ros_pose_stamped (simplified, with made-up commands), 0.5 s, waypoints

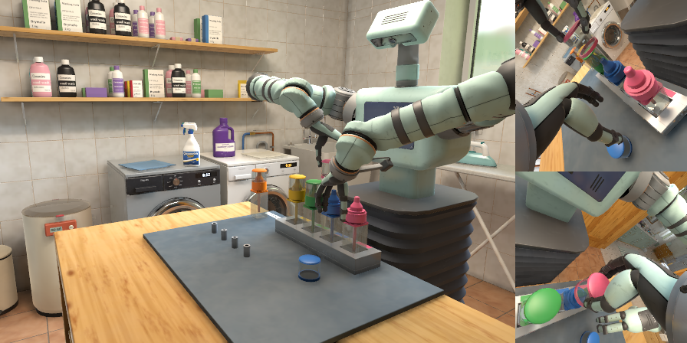R 318 25 1113, 0 -1 -100, -66 75 0, 42, tips 13 11 104, 17 65 105, 4 66 105. L 397 124 1020, -1 0 -100, 12 99 0, 64, tips 13 -1 105, 18 -77 105, 3 -78 105. Base. Camera 979 761 1284, -50 -84 -19, -86 51 0
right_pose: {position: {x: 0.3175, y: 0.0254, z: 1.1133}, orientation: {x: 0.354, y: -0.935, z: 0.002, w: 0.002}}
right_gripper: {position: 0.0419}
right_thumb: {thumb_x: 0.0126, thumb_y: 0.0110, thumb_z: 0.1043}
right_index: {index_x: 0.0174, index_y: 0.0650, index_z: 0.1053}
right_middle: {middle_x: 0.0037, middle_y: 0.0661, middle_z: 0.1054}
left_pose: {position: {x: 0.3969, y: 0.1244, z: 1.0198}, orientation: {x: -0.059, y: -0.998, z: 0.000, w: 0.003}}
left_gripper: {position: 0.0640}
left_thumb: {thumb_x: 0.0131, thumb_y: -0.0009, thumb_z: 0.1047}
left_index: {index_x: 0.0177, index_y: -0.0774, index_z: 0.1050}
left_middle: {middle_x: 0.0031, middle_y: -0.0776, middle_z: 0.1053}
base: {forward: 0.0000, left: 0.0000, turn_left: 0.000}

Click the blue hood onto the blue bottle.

right_pose: {position: {x: 0.3163, y: 0.1244, z: 1.0950}, orientation: {x: 0.383, y: -0.924, z: 0.000, w: -0.001}}
right_gripper: {position: 0.0267}
right_thumb: {thumb_x: 0.0143, thumb_y: 0.0333, thumb_z: 0.0995}
right_index: {index_x: 0.0168, index_y: 0.0509, index_z: 0.1024}
right_middle: {middle_x: 0.0040, middle_y: 0.0582, middle_z: 0.1034}
left_pose: {position: {x: 0.4594, y: 0.1255, z: 0.9468}, orientation: {x: 0.000, y: -1.000, z: -0.001, w: 0.001}}
left_gripper: {position: 0.0644}
left_thumb: {thumb_x: 0.0132, thumb_y: -0.0007, thumb_z: 0.1047}
left_index: {index_x: 0.0177, index_y: -0.0777, index_z: 0.1050}
left_middle: {middle_x: 0.0032, middle_y: -0.0778, middle_z: 0.1053}
base: {forward: 0.0000, left: -0.0001, turn_left: 0.000}
